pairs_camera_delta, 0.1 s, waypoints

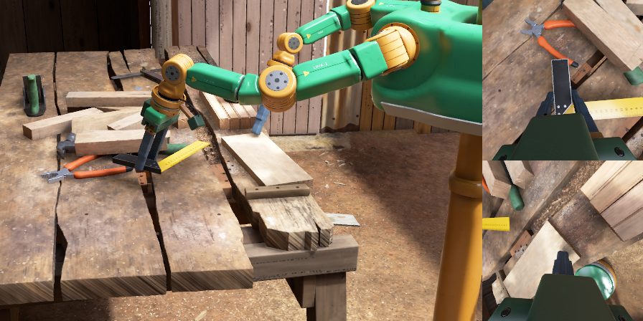R 39 -77 1755, -35 93 4, 45 13 88, 0. L -203 0 1509, -34 79 51, 47 -33 82, 35. Camera 655, 1 -92 -39

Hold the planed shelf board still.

R: position x=+0 y=+4 z=+1 rotation rx=+0.0 ry=+0.3 rz=-0.1 | L: position x=+0 y=-4 z=-2 rotation rx=+0.2 ry=+0.5 rz=-0.1 grip=-35
